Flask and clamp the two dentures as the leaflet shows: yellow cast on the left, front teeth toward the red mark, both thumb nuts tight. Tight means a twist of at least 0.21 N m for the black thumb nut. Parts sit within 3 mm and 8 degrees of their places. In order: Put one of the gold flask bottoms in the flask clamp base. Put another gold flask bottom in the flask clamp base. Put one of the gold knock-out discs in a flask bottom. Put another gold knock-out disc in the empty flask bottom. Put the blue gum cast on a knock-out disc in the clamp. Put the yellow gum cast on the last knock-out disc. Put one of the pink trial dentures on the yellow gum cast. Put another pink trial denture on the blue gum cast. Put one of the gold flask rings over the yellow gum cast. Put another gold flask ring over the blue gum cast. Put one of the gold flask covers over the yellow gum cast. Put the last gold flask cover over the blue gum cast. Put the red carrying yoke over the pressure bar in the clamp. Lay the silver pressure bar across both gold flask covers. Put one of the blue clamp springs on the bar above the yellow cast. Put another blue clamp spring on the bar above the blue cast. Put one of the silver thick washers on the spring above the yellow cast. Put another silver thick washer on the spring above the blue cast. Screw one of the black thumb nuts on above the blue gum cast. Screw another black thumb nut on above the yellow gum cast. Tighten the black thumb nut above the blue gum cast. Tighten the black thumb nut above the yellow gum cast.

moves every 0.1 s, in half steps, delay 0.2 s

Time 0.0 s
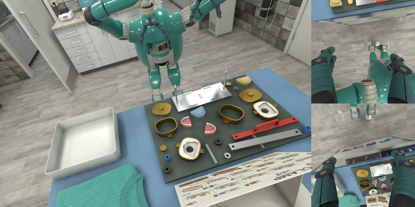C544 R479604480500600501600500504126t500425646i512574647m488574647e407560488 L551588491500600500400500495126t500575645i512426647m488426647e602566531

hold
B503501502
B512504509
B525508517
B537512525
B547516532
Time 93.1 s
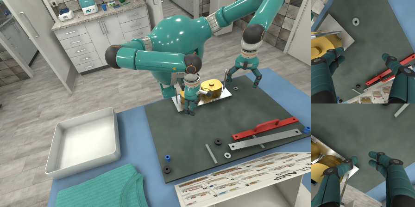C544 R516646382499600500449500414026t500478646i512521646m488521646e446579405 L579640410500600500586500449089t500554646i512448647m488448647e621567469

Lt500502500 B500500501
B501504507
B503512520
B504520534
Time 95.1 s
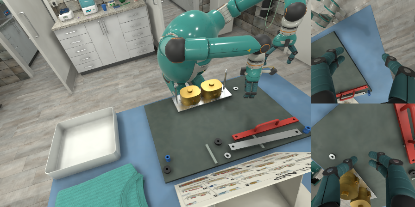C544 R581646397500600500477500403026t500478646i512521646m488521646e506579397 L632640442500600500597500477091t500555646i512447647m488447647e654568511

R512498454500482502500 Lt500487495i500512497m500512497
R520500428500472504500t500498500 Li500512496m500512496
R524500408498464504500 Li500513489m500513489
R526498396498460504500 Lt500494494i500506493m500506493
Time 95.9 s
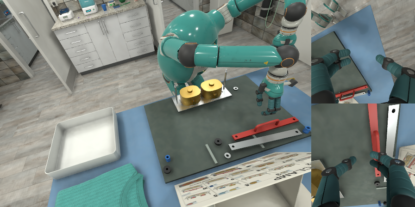C544 R587646369497600500514501401032t500475646i512524647m488524646e518586397 L632640442500600500597500477055t500537635i512465636m488465636e654567511

R506530484 Lt500499498
R500518498 Lt500498500i500501499m500501499
R500506502 Lt500496502i500504499m500504499
Lt500499499i500499500m500499500
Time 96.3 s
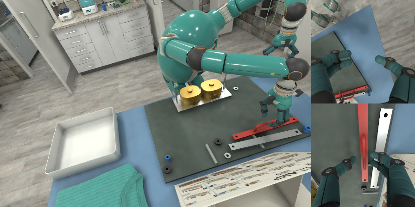C544 R589653361496600499525500403032t500475646i512524647m488524646e526592397 L632640442500600500597500477051t500535633i512467632m488467632e654567511

Lt500500497i500499500m500499500
Lt500501497
hold
hold
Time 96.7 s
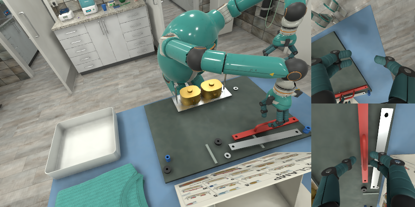C544 R589653361496600499525500403032t500475646i512524647m488524646e526592397 L632640442500600500597500477049t500534631i512467632m488467632e654567511

R500520498
R500540496500502500500
R500544498
R500530500
R500516500
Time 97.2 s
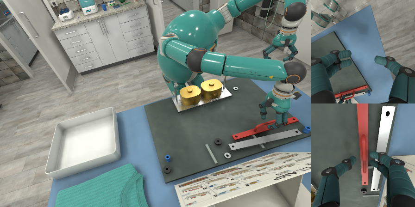C544 R589657361496600499524500403032t500475646i512524647m488524646e526594397 L632640442500600500597500477049t500534631i512467632m488467632e654567511

hold
hold
Rt500504500i500496500m500496500
Rt500505500i500495500m500495500
Rt500505500
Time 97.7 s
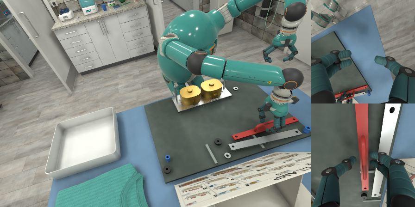C544 R589661360496600499524500403032t500475646i512524647m488524646e526596396 L632640442500600500597500477049t500534631i512467632m488467632e654567511

Rt500505500i500495500m500495500
Rt500505500i500495500m500495500
Rt500505500i500495500m500495500
Rt500505500i500495500m500495500
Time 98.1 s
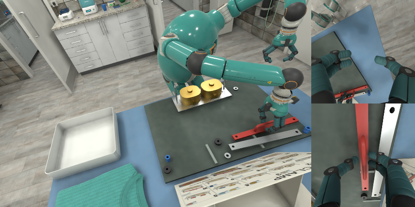C544 R589661360496600499524500403021t500481646i512519647m488519646e526596396 L632640442500600500597500477049t500534631i512467632m488467632e654567511

Rt500505500i500495500m500495500
Rt500505500i500495500m500495500
Rt500505500i500495500m500495500
Rt500505500i500495500m500495500
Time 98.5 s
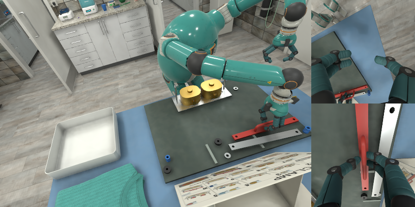C544 R589661360496600499524500403009t500487646i512513647m488513647e526596396 L632640442500600500597500477049t500534631i512467632m488467632e654567511

Rt500505500i500495500m500495500
Rt500501500i500499500m500499500
Rt500509496i500493497m500493497
Rt500519489i500485492m500485492
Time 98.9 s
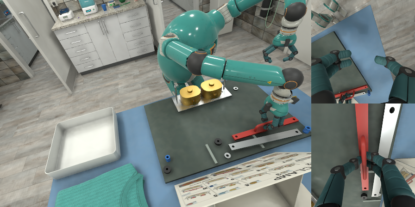C544 R589661360496600499524500403000t500493646i512507647m488507647e526596396 L632640442500600500597500477049t500534631i512467632m488467632e654567511

Rt500528481i500477487m500477487
Rt500521486i500483491m500483491
R498494500t500522485i500482490m500483490
R494474504t500524482i500480488m500480488
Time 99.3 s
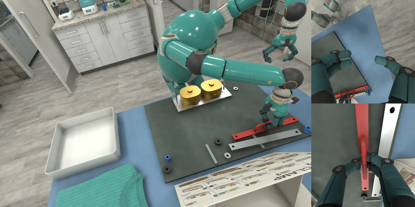C544 R589661360496600499524500403000t500499643i512502644m488502644e526596396 L632640442500600500597500477049t500534631i512467632m488467632e654567511

R486448510e482466500
R460422526t500524483e446444496
R436412542e416442494
R434422542e418450498
